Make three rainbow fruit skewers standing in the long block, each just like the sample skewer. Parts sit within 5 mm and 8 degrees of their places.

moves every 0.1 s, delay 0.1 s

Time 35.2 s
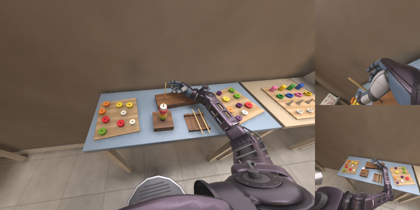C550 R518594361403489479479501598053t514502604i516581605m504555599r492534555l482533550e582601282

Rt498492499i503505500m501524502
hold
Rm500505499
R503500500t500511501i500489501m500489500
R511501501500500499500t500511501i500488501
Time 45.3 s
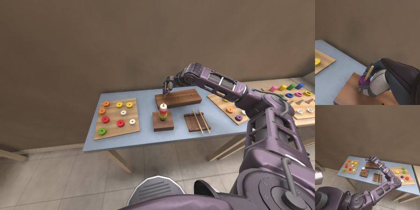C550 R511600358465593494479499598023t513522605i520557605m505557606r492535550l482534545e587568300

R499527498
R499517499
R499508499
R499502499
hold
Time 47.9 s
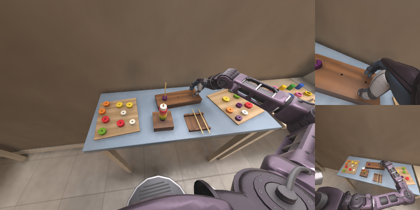C550 R553603362464593501501499600039t512514605i520565606m506565606r492534555l482533550e604562280

R554501503500512500500
R553501503499512500500
R553501503499512500500
R553500504500512500500
R554501504500512500500
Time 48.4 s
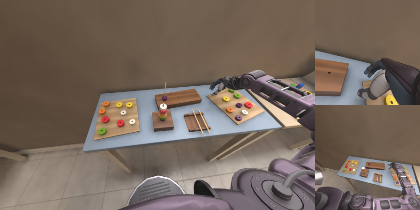C550 R583604364464593508522500597039t512514605i520565606m506565606r492534555l482533550e608558271

R554501503500512500500
R554502503500511500500
R553504503500510499500
R551508504500508499500
R545512504500505499500
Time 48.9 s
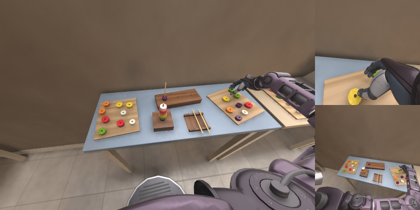C550 R612605366466593516542500591039t512514605i520565606m506565606r492534555l482533550e608558271

R533514502500503500500e491510516
R518514501e493506513
R507510500
R501505500
hold
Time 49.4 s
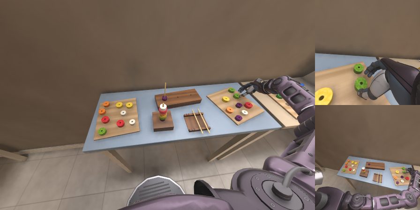C550 R627612367466592517546500589039t512514605i520565606m506565606r492534555l482533550e605562277

hold
hold
R497504500
R495510501
R494512502
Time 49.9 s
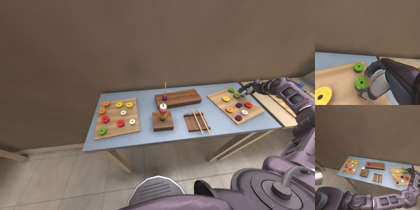C550 R627613367466593517546500589039t512514605i520565606m506565606r492534555l482533550e605563278

R494509501
R496505500
hold
hold
Rt500506500i500493500m500494500
hold
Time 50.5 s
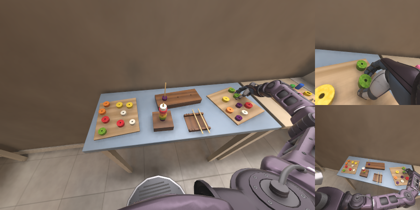C550 R626617368467593517546500589039t512514605i520565606m506565606r492534555l482533550e604564279

Rt500506499i500493499m500494499
Rt500502499i500497499m500498499
Rt501507499i500496499m500497499r500500499
Rt501509498r500500497l500500498
hold
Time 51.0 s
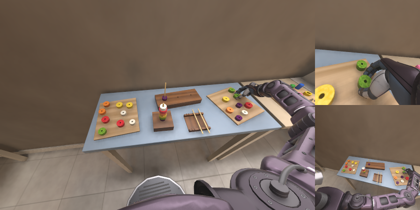C550 R626617368466593517546500589030t512517605i520559605m506560605r492534555l482533550e604564279

Rt501507499l500500498
Rm499497499r500500498l500500498
hold
hold
R497490499i499496499m500497499r500501498l500501499
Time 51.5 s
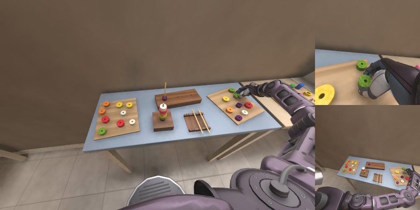C550 R626617368466593517546500589029t513518604i520559605m505560605r492534551l482533547e604564279

R493481499
R480473497501499499500
R464471496500497499500
R453472495500494500500
R448476495500491501500
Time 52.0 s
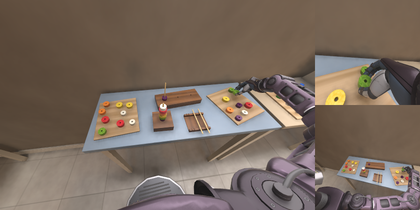C550 R618608367467593517545500589029t513518605i520559605m505560605r492535549l482534546e607559273

R446480495500489501500
R445482496500489500500
R444483496500488500500
R444484495500488500500
R445483495500488501500
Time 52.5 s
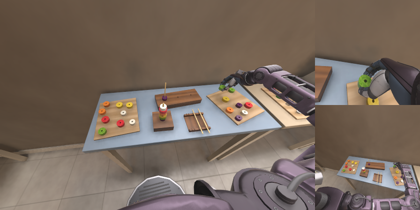C550 R590597365465593511528499596029t513518605i520559605m505560605r492535549l482534546e609556271

R444483496500488501500
R445484496500488500500
R445484496500488500500t499507499l500500499
R445484495499488500500e489501521
R445484495500488501500
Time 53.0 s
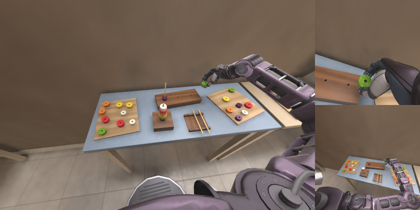C550 R561588363463593503507499600029t512518605i520559605m505560605r492535549l482534545e605558278

R445484495500488501500
R444485495500488500500
R445485495500489500500
R444487495500491500500
R447490495500494501500
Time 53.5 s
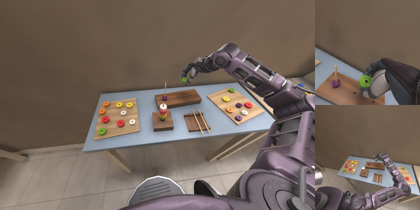C550 R532580360463593495485500599028t511518605i520558605m505560605r492535549l482534545e596559292

R453494496500497501500t502505499i500498500m500498500l501500501
R466498496500498500500r500500501
R478501497e488498510
R490501498t500504499i499497499
R497500498
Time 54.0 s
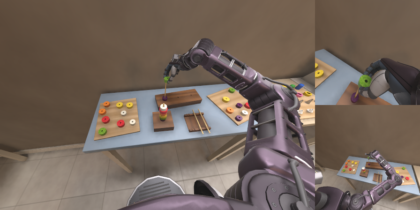C550 R511578359464593492479500598028t513519604i520559606m505560606r492535550l482534545e585560303

hold
hold
hold
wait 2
R498501499502500498500
R497503499504500496500
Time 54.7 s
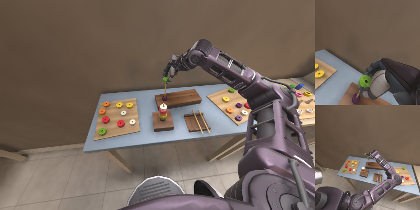C550 R510579359463593492479500598029t512518604i519559605m505560606r492535550l482534546e585560303

R497506499503500496500
R498510499
R499518499
R500528499
R499538499
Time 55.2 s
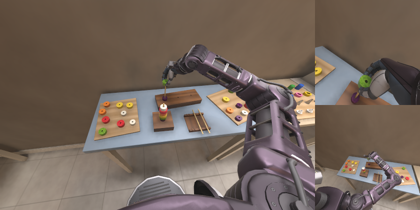C550 R510584359468594495479497598029t512518604i519559605m505560606r492535550l482534546e585562303

R499545499
R499542499
R500533499
R499520499
R499509499
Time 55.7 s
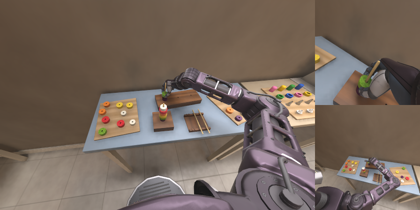C550 R510604359468594495478497598029t512518604i519559605m505560606r492535550l482534546e585571300

R499503499
hold
hold
hold
Rt500503500i500499500m500499500
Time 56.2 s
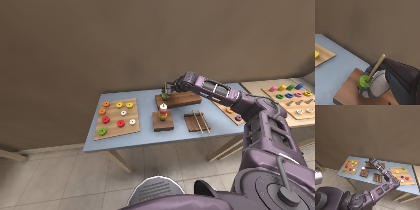C550 R510607359467594495479497598029t512518604i519559605m505560606r492535550l482534546e585572300

Rt500501500i500499500m500499500
Rt500498500i500502500m500502500
Rt500496500i500504500m500504500
Rm500504500
Rt500498500i500503500m500504500r500500501l500500501
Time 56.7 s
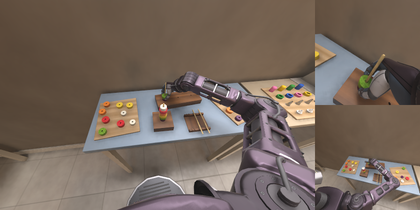C550 R510607359467594495479497598034t512515604i520561605m505563606r492535550l482534546e585572300

Ri500502500m500502500r500500502l500499502
Rr499500503
R502495499i500501500l500499502
R506488499r500500502l500499502
R518484500t500499500i500502500e514487492
R535485501l500500501
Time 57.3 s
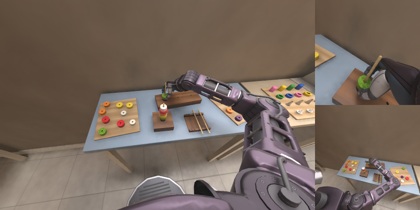C550 R511605359468594496479497598038t512514604i520564605m505565606r491535553l482533549e586571299

R549489501i500501500r500499501
R555494501500500501500l500500501
R557499502
R556501502499501501500r500500501
R556503502
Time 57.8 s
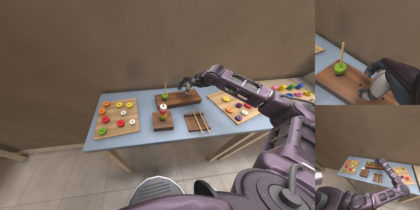C550 R536600360467594496479497598040t512513604i520566605m505565606r492534555l482532550e599564287

R557503502499500501500
R557504501
R557503501
R555504501499500500500
R556504502
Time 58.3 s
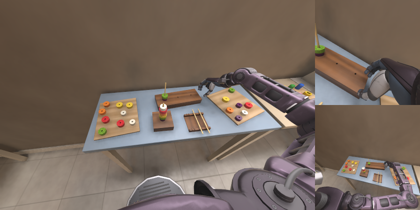C550 R567602361465593494479498598040t512513604i520566605m505565606r492534556l482532550e606560276

R556505502499500501500
R555507502
R552510502
R548514501
R537516500
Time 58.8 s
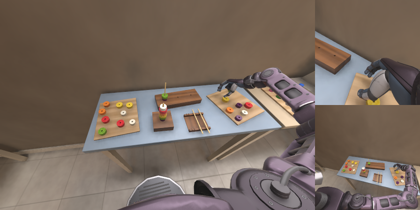C550 R596605362463593493479499598040t512513604i520566605m505565606r492534556l482532550e605562277

R521516500
R508511500
R501505499
hold
R499499499
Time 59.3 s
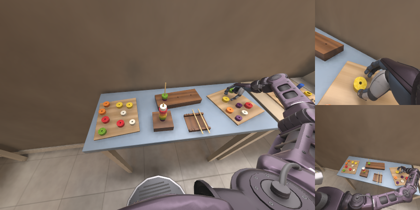C550 R607612362463593493479499598040t512513604i520566605m505565606r492534556l482532550e601566283

hold
hold
R496505499e500499501
R494511498499500500500
R494511498
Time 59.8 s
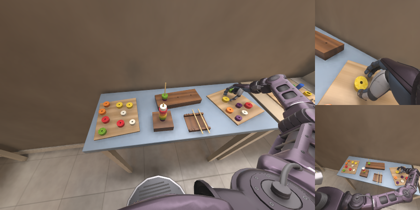C550 R607614362464593493479500598040t512513604i520566605m505565606r492534556l482532550e601566283

R495510499
R497505499
hold
hold
hold
Rt501505500i500495500m500494499
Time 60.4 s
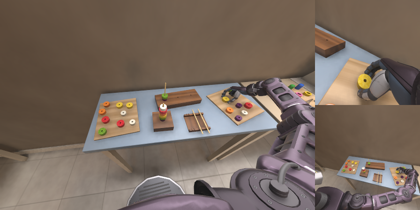C550 R605617361463593492479500598040t512513604i520566605m505565606r492534556l482532550e601567283

hold
Rt500505500i500495500m500494500
Rt500499500i500495500m501500500
Rt500501500i500499500m500499500
Rt500506499i500499500m500498499r500500499l501501499
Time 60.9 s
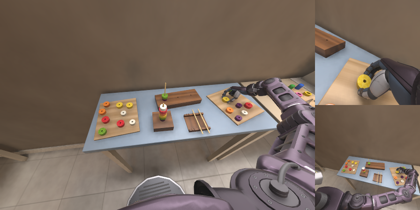C550 R606617361463593492479500598033t513515605i520560606m506561606r492534556l482532550e601567283

Rt501509499m500497499r500500497l501500498
Ri500498499m500496499l501500498
Ri500497499l500500498
Rt500506499i500496499r500500498l500500498
Rr500500498
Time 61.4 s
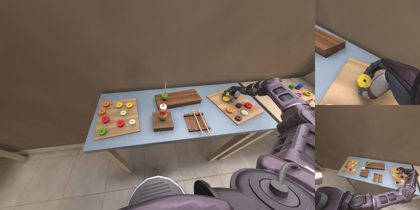C550 R606617361463593492479500598031t513517605i520561605m506561605r492534553l482533548e601567283

hold
Rr500501498l500501499
R498495499
R497488499
R490478499
R479469498
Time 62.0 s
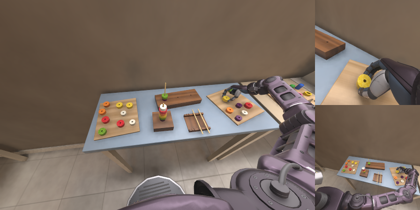C550 R605614361464593492479500598031t513517605i520560605m506560605r492535550l482534546e602566282

R466468498
R456473498
R450478498
R448480498
R449480498
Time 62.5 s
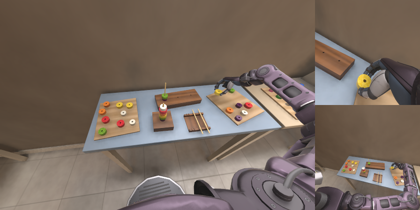C550 R584600361464593492479501598031t513517605i520560605m506560605r492535550l482534546e606560276

R448481498
R448481498
R449482498
R448481498e492499515
R448481498e490497518
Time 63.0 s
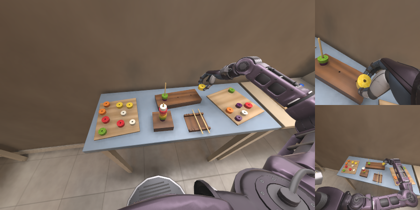C550 R557590360464593492479500598031t513517605i520560605m506560605r492535550l482534546e605559279

R449481498e487498521
R448481498e484502523
R447481498e481502525
R447483497e478499527
R450487497
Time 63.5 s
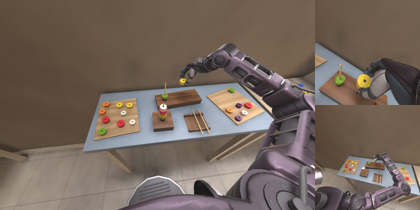C550 R530581360464593492479500598031t513517605i520560605m506560605r492535550l482534546e597559291

R454492498
R462497498
R474500498501500501500
R486501499
Rt501507499i499497500l500500499
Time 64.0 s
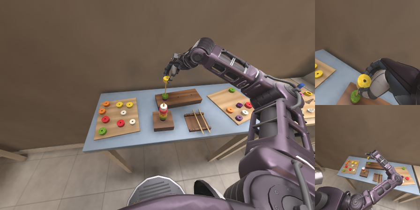C550 R511578359463593492479500598031t513517605i520560605m506560605r492535550l482534546e586558302

hold
hold
hold
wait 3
R499501498
R500502498
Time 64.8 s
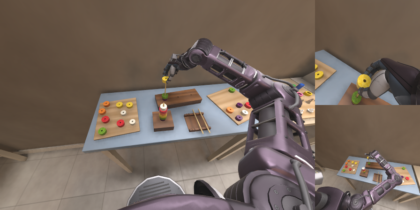C550 R511578359463593493479500598031t513517605i520560606m506560605r492535550l482534545e585558303

R500505499
R499509499
R499516499
R499523499
R499532498
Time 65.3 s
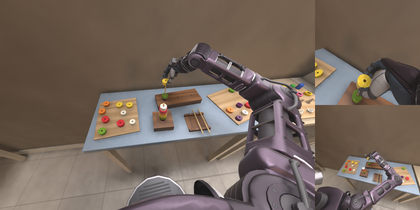C550 R511582359463593493479500598031t513517605i520560606m506560605r492535550l482534545e586560302

R499538498
R499534499
R499527499500500499500
R499517499
R499508499500500500500
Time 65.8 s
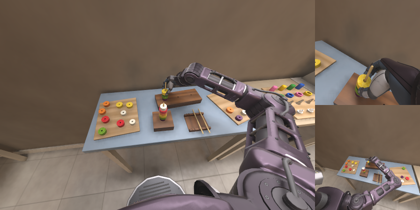C550 R511599359463593492479500598031t513517605i520560606m506560605r492535550l482534545e587568300

hold
R500500499
hold
hold
Rt500505499i500498499m500497499
